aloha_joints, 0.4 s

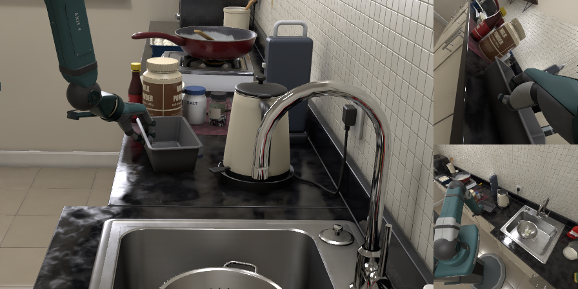R joints -88 65 104 -47 -14, 73 607 925, 16 36 -92, -16 93 34, 0, tips 22 51 121, 21 71 124, 6 57 124. Torso joints 829. Camera 1223 -440 1475, -62 71 -34, 75 67 4
[-1.538, 1.133, 1.812, -0.814, -0.241, 0.00, 0.022, 0.051, 0.121, 0.021, 0.071, 0.124, 0.006, 0.057, 0.124, 0.829]

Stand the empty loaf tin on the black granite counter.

[-1.538, 1.134, 1.812, -0.816, -0.242, 0.45, 0.015, 0.021, 0.124, 0.021, 0.081, 0.125, 0.004, 0.074, 0.125, 0.829]
